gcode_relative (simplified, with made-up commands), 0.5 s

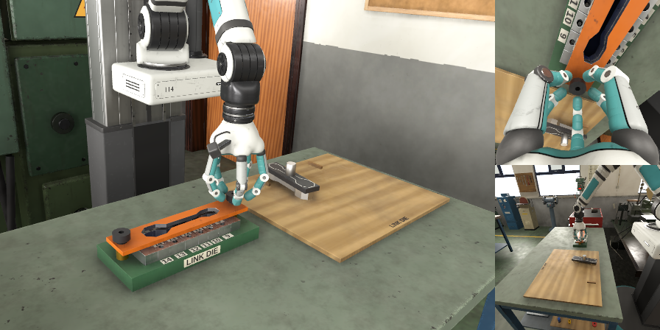R 548 -146 81, 0 0 -100, -88 48 0, 39, tips 0 -28 147, 26 -9 146, 16 22 146, -16 23 146, -26 -9 146. Base. Camera 1150 -684 457, -68 64 -36, 67 74 6

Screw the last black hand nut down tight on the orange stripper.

G91 G1 X-0.2 Y0.0 Z0.2 A0.1 B-0.5 C-1.0 S28.8
M100 (thumb) 0.0 6.0 0.0
M100 (index) -4.1 1.9 0.0
M100 (middle) -2.5 -3.7 0.1
M100 (ring) 3.2 -4.0 0.0
M100 (little) 4.9 1.6 0.8
